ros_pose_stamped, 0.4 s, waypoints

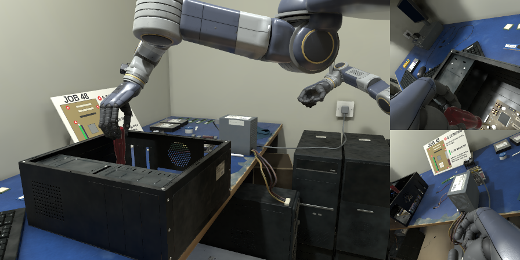R 501 -244 217, -61 62 -49, 78 59 -22, 7, tips 17 31 106, 18 63 108, 6 44 74, -10 40 66, -21 39 59. L 415 541 209, -5 -5 -100, 26 -96 3, 23, tips 14 -29 124, 21 -66 125, 3 -67 125, -13 -62 121, -28 -65 109. Base. Camera -416 692 411, 88 -41 -24, -42 -91 -2
right_pose: {position: {x: 0.5013, y: -0.2445, z: 0.2170}, orientation: {x: -0.435, y: -0.746, z: -0.135, w: 0.486}}
right_gripper: {position: 0.0075}
right_thumb: {thumb_x: 0.0172, thumb_y: 0.0310, thumb_z: 0.1064}
right_index: {index_x: 0.0179, index_y: 0.0634, index_z: 0.1080}
right_middle: {middle_x: 0.0062, middle_y: 0.0435, middle_z: 0.0742}
right_ring: {ring_x: -0.0096, ring_y: 0.0398, ring_z: 0.0658}
right_little: {little_x: -0.0214, little_y: 0.0390, little_z: 0.0594}
left_pose: {position: {x: 0.4148, y: 0.5411, z: 0.2088}, orientation: {x: 0.991, y: 0.133, z: -0.028, w: 0.019}}
left_gripper: {position: 0.0227}
left_thumb: {thumb_x: 0.0145, thumb_y: -0.0290, thumb_z: 0.1240}
left_index: {index_x: 0.0210, index_y: -0.0659, index_z: 0.1245}
left_middle: {middle_x: 0.0033, middle_y: -0.0674, middle_z: 0.1247}
left_ring: {ring_x: -0.0129, ring_y: -0.0622, ring_z: 0.1214}
left_little: {little_x: -0.0279, little_y: -0.0650, little_z: 0.1089}
base: {forward: 0.0000, left: 0.0000, turn_left: 0.000}

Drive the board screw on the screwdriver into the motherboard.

right_pose: {position: {x: 0.5012, y: -0.2445, z: 0.2171}, orientation: {x: -0.435, y: -0.746, z: -0.136, w: 0.486}}
right_index: {index_x: 0.0172, index_y: 0.0640, index_z: 0.1079}
right_middle: {middle_x: 0.0061, middle_y: 0.0437, middle_z: 0.0744}
right_ring: {ring_x: -0.0097, ring_y: 0.0399, ring_z: 0.0659}
right_little: {little_x: -0.0212, little_y: 0.0390, little_z: 0.0594}
left_pose: {position: {x: 0.4135, y: 0.5402, z: 0.1986}, orientation: {x: 0.858, y: 0.512, z: -0.021, w: 0.032}}
left_gripper: {position: 0.0074}
left_thumb: {thumb_x: 0.0200, thumb_y: -0.0670, thumb_z: 0.1060}
left_index: {index_x: 0.0200, index_y: -0.0443, index_z: 0.1165}
left_middle: {middle_x: 0.0053, middle_y: -0.0505, middle_z: 0.1170}
left_ring: {ring_x: -0.0129, ring_y: -0.0626, ring_z: 0.1214}
left_little: {little_x: -0.0278, little_y: -0.0656, little_z: 0.1089}
base: {forward: 0.0001, left: 0.0000, turn_left: 0.000}
